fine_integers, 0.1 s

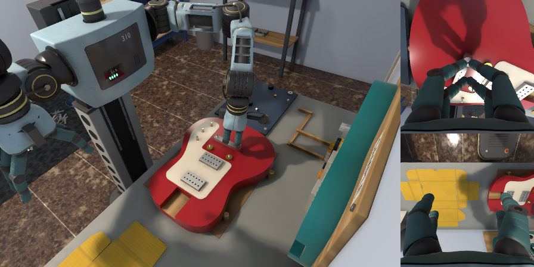R 353 -361 321, 0 0 -100, 0 100 0, 112, tips 19 -66 131, 19 66 131, -19 66 131, -19 -66 131. L 484 73 80, -7 -3 -100, 37 -93 0, 2, tips 19 10 131, 19 -8 131, -19 -5 131, -19 5 131. Base. Camera 776 -415 684, -47 53 -71, 80 60 -7
35340,-36120,32086,0,-31407,-26,11170,1858,-6592,13113,1857,6576,13119,-1857,6575,13119,-1857,-6578,13118,48414,7265,8004,30711,5934,-1164,190,1909,994,13070,1857,-816,13101,-1857,-516,13093,-1857,534,13082,0,0,0

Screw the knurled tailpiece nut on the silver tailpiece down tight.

35395,-36126,32075,1,-31403,-12,11170,1858,-6583,13117,1857,6567,13123,-1857,6567,13123,-1857,-6567,13123,48278,8364,7553,31165,-4416,-1329,0,1897,-329,12461,1857,1180,12075,-1857,1343,12063,-1857,-1317,12048,22,-3,-1
